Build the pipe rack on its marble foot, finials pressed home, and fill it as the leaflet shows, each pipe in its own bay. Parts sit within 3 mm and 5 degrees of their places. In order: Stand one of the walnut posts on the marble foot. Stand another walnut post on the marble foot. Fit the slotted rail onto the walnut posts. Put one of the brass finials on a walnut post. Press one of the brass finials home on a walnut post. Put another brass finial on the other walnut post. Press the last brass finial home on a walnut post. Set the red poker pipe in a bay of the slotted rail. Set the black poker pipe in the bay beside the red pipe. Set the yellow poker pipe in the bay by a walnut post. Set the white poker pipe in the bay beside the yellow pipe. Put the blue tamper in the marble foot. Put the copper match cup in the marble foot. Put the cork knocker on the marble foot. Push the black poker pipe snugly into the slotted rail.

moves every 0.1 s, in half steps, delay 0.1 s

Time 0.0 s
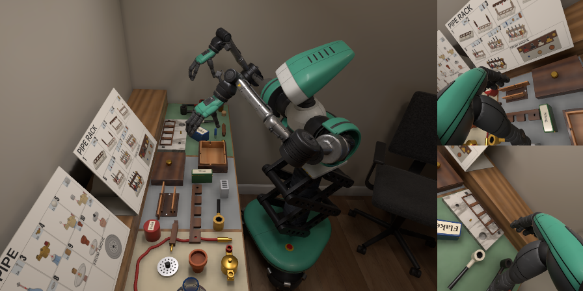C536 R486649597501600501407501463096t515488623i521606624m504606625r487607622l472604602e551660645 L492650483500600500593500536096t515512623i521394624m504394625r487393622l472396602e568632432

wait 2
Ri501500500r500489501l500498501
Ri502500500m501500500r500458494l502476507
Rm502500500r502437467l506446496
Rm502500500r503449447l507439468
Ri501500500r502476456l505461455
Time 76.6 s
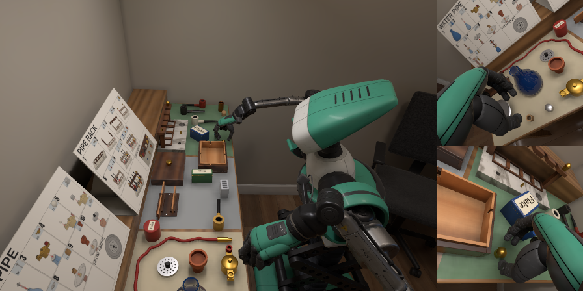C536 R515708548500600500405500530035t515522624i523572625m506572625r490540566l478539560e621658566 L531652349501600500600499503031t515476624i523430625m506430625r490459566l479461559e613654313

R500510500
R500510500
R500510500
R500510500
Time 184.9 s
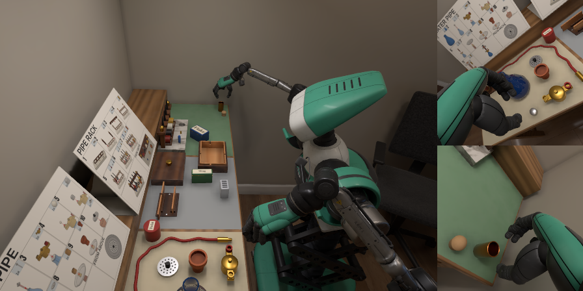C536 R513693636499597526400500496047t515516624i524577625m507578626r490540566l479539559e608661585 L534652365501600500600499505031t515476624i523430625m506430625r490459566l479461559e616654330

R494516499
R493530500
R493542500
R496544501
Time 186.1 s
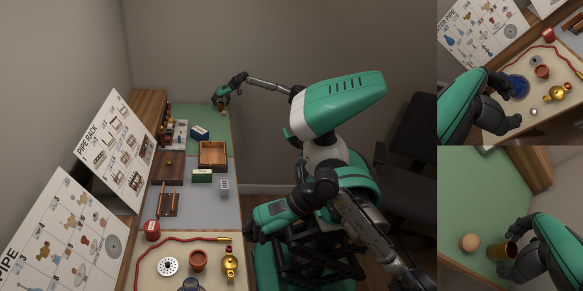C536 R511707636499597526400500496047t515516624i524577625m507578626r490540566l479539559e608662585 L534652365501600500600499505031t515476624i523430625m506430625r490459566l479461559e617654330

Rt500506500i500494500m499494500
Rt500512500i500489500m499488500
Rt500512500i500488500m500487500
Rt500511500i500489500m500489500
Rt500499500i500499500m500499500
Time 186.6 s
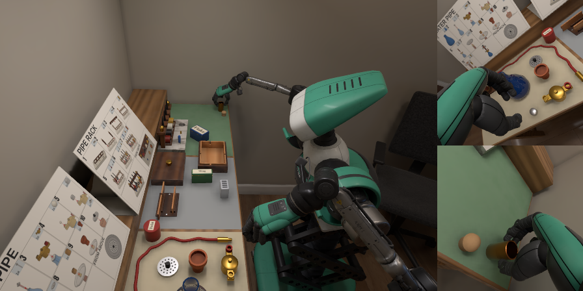C536 R511706636499597526400500496028t515525625i524568626m506567626r490540566l479539559e608662585 L534652365501600500600499505031t515476624i523430625m506430625r490459566l479461559e617654330

Rt501506498i499497499m500498498l500501500
Rt501512496i499496498m500496497r500500497l500501498
Rt502516496i499493498m500494497l501500497
Rr500500497l501501497
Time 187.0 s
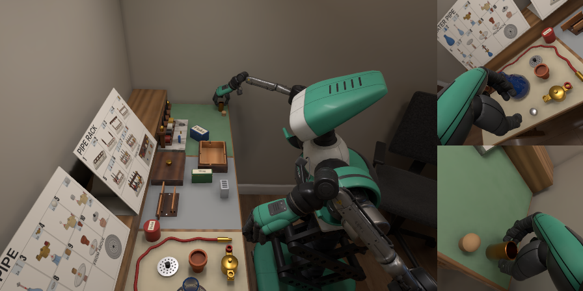C536 R511707636499597526400500496027t515525624i524568626m506566625r490540564l478539558e608662585 L534652365501600500600499505031t515476624i523430625m506430625r490459566l479461559e617654330

Ri499492498m500493498r500500497l501501498
Rr500500497l501501498
Rr500500497l500500498
hold
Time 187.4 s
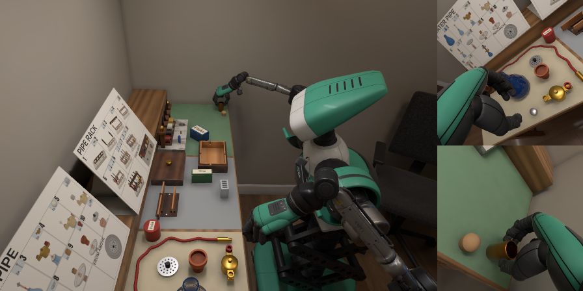C536 R511707636499597526400500496026t515526624i524567626m507566625r490540560l479540554e608662585 L534652365501600500600499505031t515476624i523430625m506430625r490459566l479461559e617654330

R500498500r500501497l500500498
R500492500
R499480498
R493462493500496500500r499501498l500501498
R484448482500494500500
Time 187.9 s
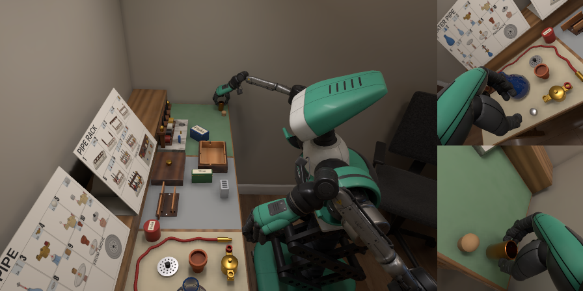C536 R511703635499597526400500495026t515526624i524567626m507566625r490541557l479540552e608662585 L534652365501600500600499505031t515476624i523430625m506430625r490459566l479461559e617654330

R468440466500488500500
R454440451500484500500i499492498r500502499l500501500
R441450438500482500500
R432466432500480500500
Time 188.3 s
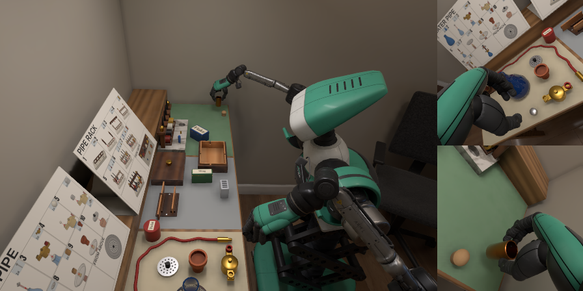C536 R504693628496597526401500487026t515526624i524567626m507566625r490542556l478542551e602660586 L534652365501600500600499505031t515476624i523430625m506430625r490459566l479461559e617654330

R428484425500480500500
R425494425500480500500
R424498423500480500500
R424498423498480501500
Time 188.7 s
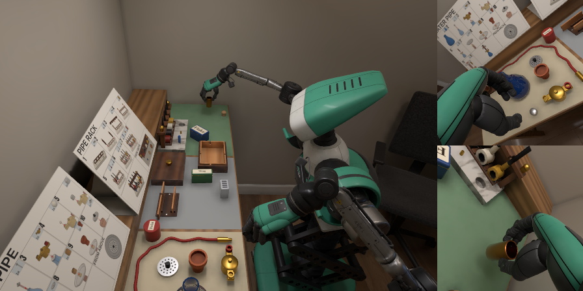C536 R487690611493597525404500472026t515526624i524567626m507566625r490543556l478542551e592658586 L534652365501600500600499505031t515476624i523430625m506430625r490459566l479461559e617654330

R425498422499480503500
R426498424501480502500
R426502424500480500500
R428506425500480500500
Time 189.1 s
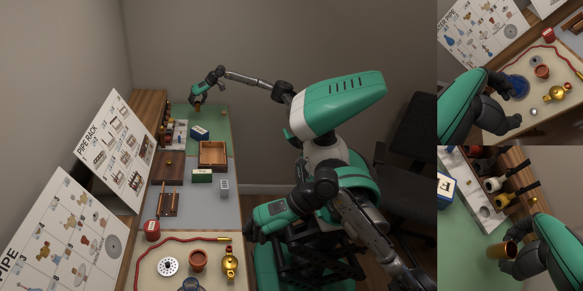C536 R473690596489597524409500459026t515526624i524567626m507566625r490543556l478542551e580657584 L534652365501600500600499505031t515476624i523430625m506430625r490459566l479461559e617654330

R432520432500480500500e440492482
R442532440501482502500e453494483
R457532456501488502500
R473526473501492502500
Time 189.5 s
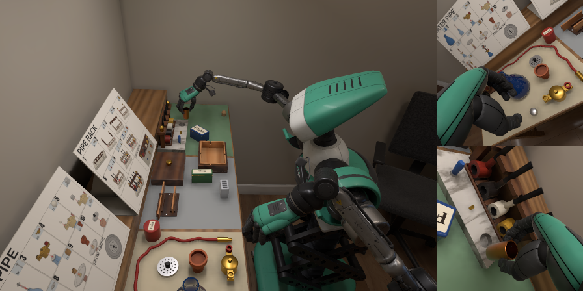C536 R462695585487597523414500449026t515526624i524567626m507566625r490543556l478542551e570656580 L534652365501600500600499505031t515476624i523430625m506430625r490459566l479461559e616655330

R488514489498496501500
R498504497498498501500
hold
hold
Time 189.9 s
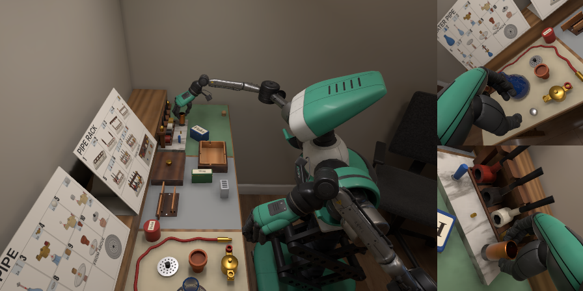C536 R459698582486597522416500446026t515526624i524567626m507566625r490543556l478542551e568656579 L534652365501600500600499505031t515476624i523430625m506430625r490459566l479461559e616655330

hold
R500500500
hold
R499504503
R499506503497500499500
R499510503496500501500
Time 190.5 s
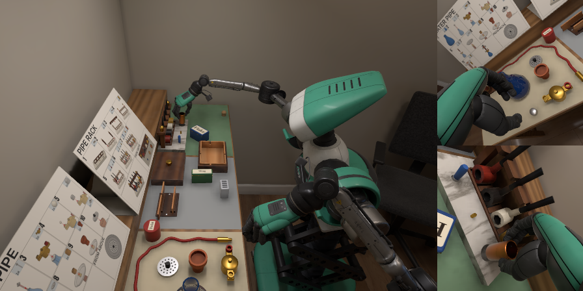C536 R459698582486597522415499447026t515526624i524567626m507566625r490543556l478542551e568656579 L534652365501600500600499505031t515476624i523430625m506430625r490459566l479461559e616655330

R500510500
R500510500
R500508500
R500510500
